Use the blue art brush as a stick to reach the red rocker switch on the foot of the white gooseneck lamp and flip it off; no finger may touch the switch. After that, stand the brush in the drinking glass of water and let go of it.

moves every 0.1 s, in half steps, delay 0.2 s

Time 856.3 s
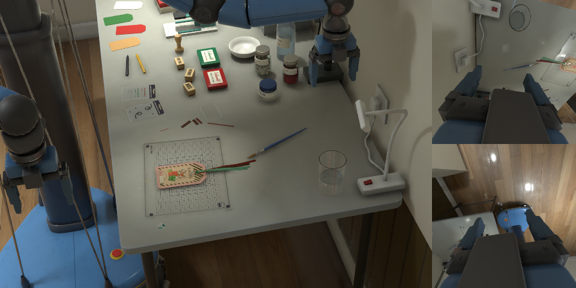C541 R401747496500600500402500482094e353706557 L564766615500600500402500482094e485711627

hold
R500504500 L500504500
R500516500e500516500 L500516500e500516500
R498530501e500534500 L500530500e500536500
R500544500e500544500 L500544500e500544500
R502552499e499544502 L500552500e500542500
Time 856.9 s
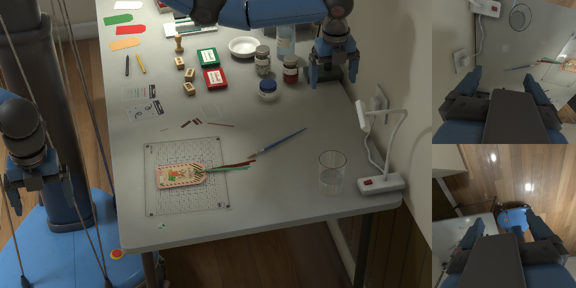C541 R401751496500600500402500482094e353710557 L564770615500600500402500482094e485715627

R500546500e499542502 L500546500e500540500
R498540501e500540500 L500540500e500540500
R498538501e500540500 L499538502e500540500
R500538500e500540500 L499538502e500540500
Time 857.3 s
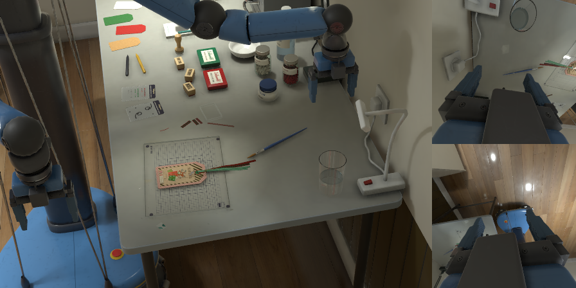C541 R401762496500600500402500482094e353719557 L564780615500600500402500482094e485724627

R500538500e500540500 L500538500e500540500
R500536500e500540500 L500536500e500540500
R500526500e502536499 L500526500e500540500
R500512500e502522499 Le500524500
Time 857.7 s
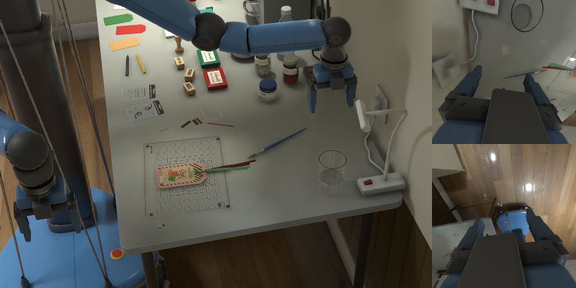C541 R401771496500600500402500482094e353728557 L564789615500600500402500482094e485733627

L500500500
hold
R499500502
hold
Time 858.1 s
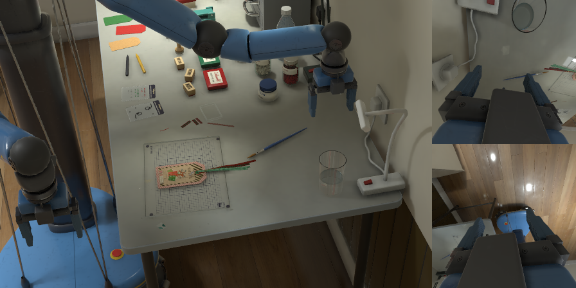C541 R401772495500600500402500482094e353731557 L564790615500600500402500482094e485736627

L498502501500500500460
L492504502504504499460
L485508504508510498460
L473516506513518494500
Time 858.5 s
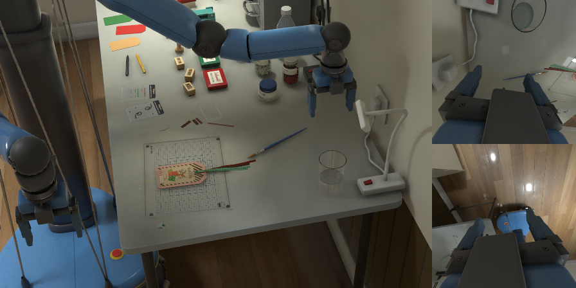C541 R401772496500600500402500482094e353731557 L563791616500600501401500484094e484737627

L460524507517524493460
L453526509519528493463
L453526511521528492500
L455528509521528492500
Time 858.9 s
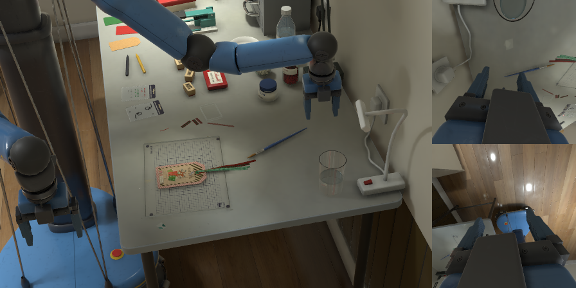C541 R401772496500600500402500482094e353731557 L555795617507599512400506501049e474749625

L457528510521528492500
L455526511521528492500
L455526509521528492500
L457526508521530492500
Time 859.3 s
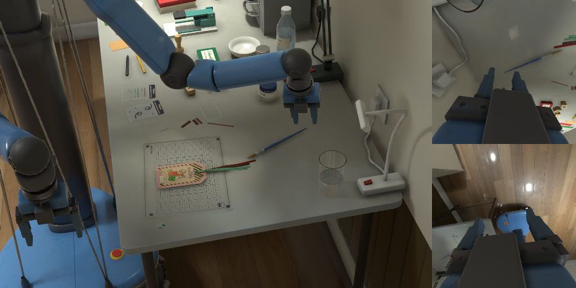C541 R401772496500600500402500482094e353731557 L545802620517595525404511524040e459760625

L457524508521530492500
L457524508520528490500
L457526508520528490500
L456526506521528492500
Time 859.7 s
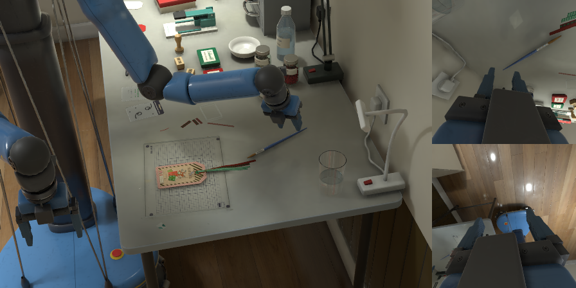C541 R401772496500600500402500482094e353731557 L536807621531589535413512547040e443769626

L456526506521528492500
L457524508521528492500
L456524506521528492500
L458524506519528493500
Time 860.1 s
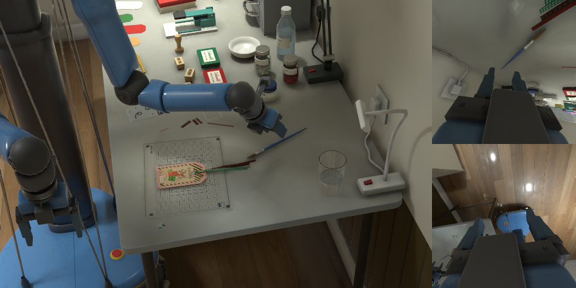C541 R401772496500600500402500482094e353731557 L526813623544580540426507567040e427774631

L460522505519526493500
L472516504513518494500
L484510503507510496500
L492506500503506497500
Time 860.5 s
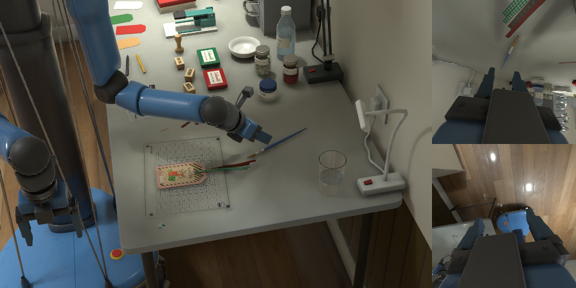C541 R401772496500600500402500482094e353731557 L517817624556572541440501580040e413776636

L496504499
hold
L498500501
hold
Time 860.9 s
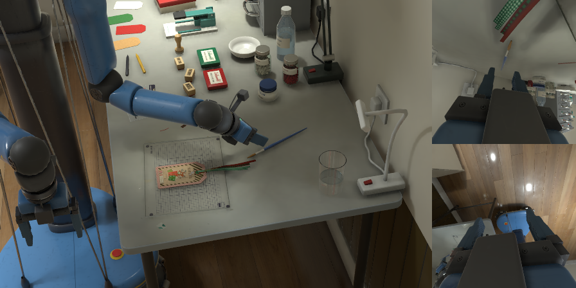C541 R401772496500600500402500482094e353731557 L516818624558571540442501582040e411776637

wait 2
L510512507
L521524517
L529536523
L534540525
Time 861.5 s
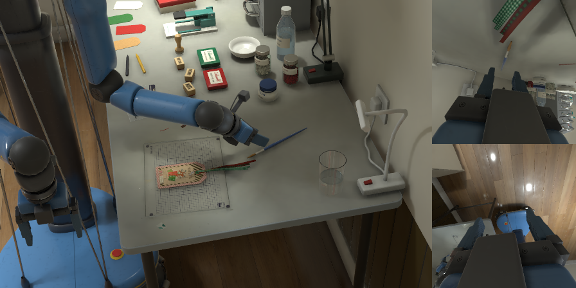C541 R401772496500600500402500482094e353731557 L518820625558571540442501582040e412776637

L529536521502500499500
L518530513
L510518507
L504510505
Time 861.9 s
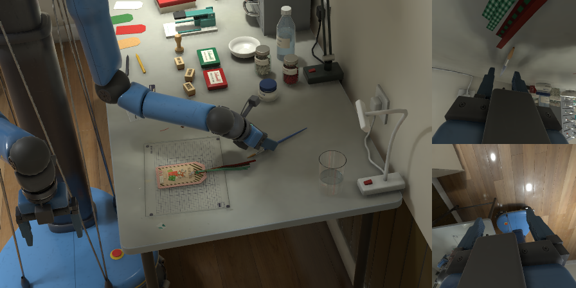C541 R401772496500600500402500482094e353731557 L525829630558570541442500582040e417775635

L502504501
L500502500
hold
hold
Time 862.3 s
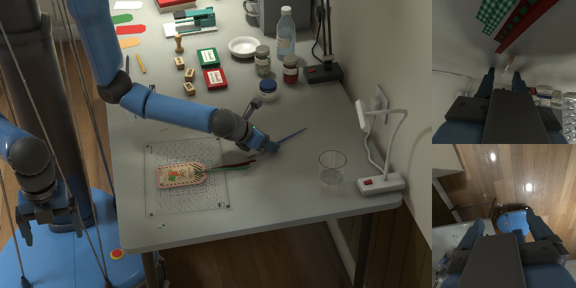C541 R401772496500600500402500482094e353731557 L525831631558570541442500582040e418775635

L500502500498500501460
hold
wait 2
L502502499
hold
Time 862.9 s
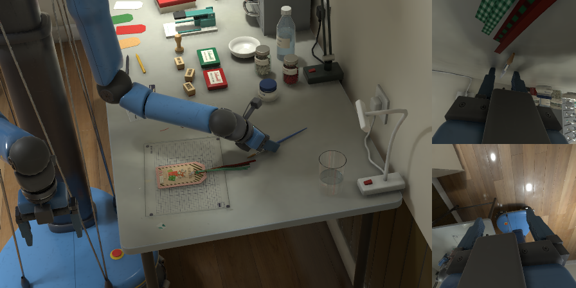C541 R401772496500600500402500482094e353731557 L525831631558571541442500582023e418775635

hold
hold
L502490499
L504468499496496501500
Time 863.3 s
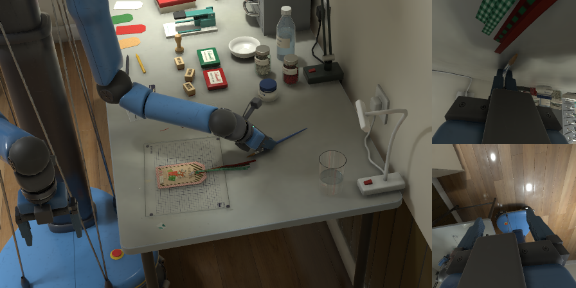C541 R401772496500600500402500482094e353731557 L525831631558571541442500582008e418775635

L509446495486488502500
L518430491471478502500
L527426484463472502500
L533434478461468503500
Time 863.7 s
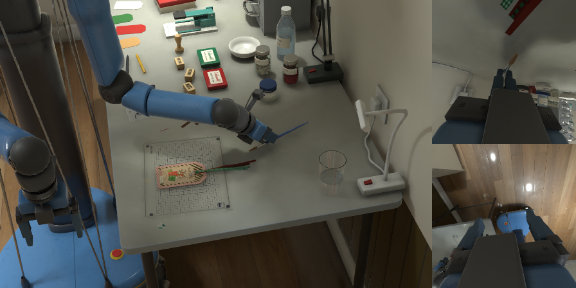C541 R401772496500600500402500482094e353731557 L528820629554576537435509575008e420775634

L540440472461468503500
L545444468461468503500
L551448467461468503500
L553450462461468503500
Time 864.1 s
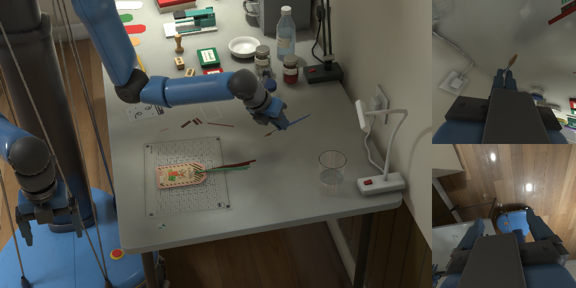C541 R401772496500600500402500482094e353731557 L536806623545586524419527551008e435772631

L559452458461470501500
L560458456461470501500
L562462455461468503500
L563464453461468503500
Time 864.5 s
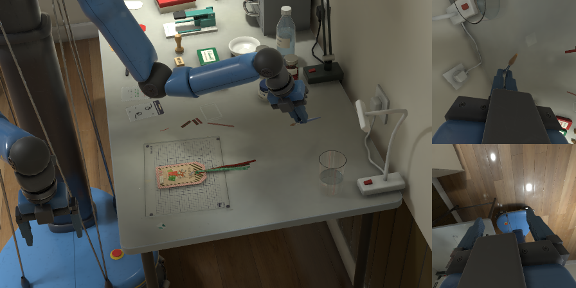C541 R401772496500600500402500482094e353731557 L549796614539592507409537520008e452765628

L563468453461470501500
L563472453461470501500
L561476453459470501500
L559478454461468501500
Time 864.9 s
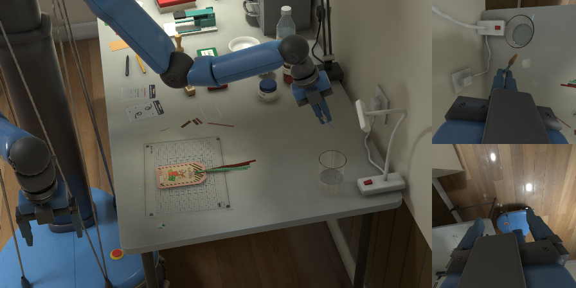C541 R401772496500600500402500482094e353731557 L564789603537592489408536486008e466756626

L558484456461468501500
L552488458461470501500
L547492461461470501500
L544496464461468501500
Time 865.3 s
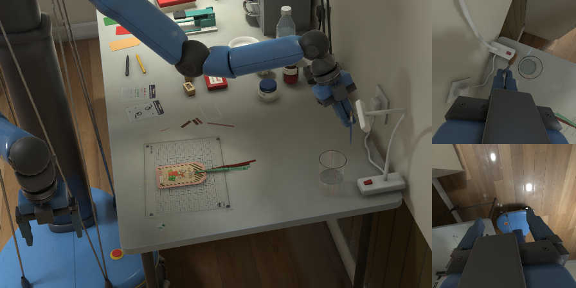C541 R401772496500600500402500482094e353731557 L575785595540588473413527458008e473749625

L537502469461468501500
L530506475463470500500
L522508481471478500500
L514510490484488501500
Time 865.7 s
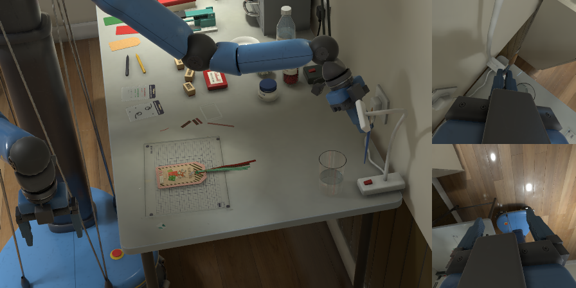C541 R401772496500600500402500482094e353731557 L585785586548576457428506431008e478744625

L507510496494494500500
L501508498498496499500
L499504498
L500502500
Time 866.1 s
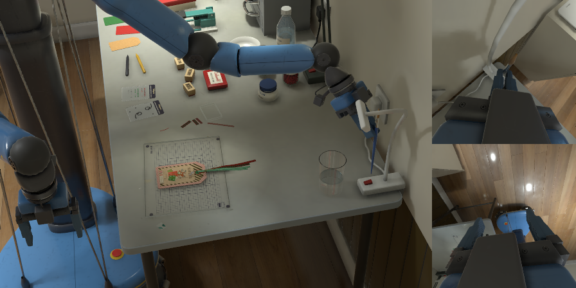C541 R401772496500600500402500482094e353731557 L587787584551573454433500426008e479744625

L500500500498500501500
hold
L500498500500500500500
hold
